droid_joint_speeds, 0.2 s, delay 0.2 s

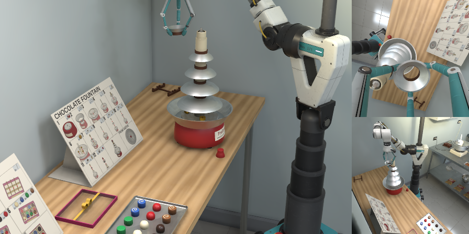R joints -2 136 12 90 -44 95 -101, 419 -372 478, 1 0 -100, 35 -94 0, 42, tips 0 -25 198, 25 14 199, -24 14 199. Torso joints 389. Base. Camera 1681 1311 1078, -54 -73 -42, -80 60 0

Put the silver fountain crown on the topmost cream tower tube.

[0.39, -0.07, -0.06, 0.38, 0.02, 0.07, 0.32, 0.85, 0.000, 0.000, 0.000, 0.000, 0.000, 0.000, 0.000, 0.000, 0.000, 0.000, 0.000, 0.000, 0.00]
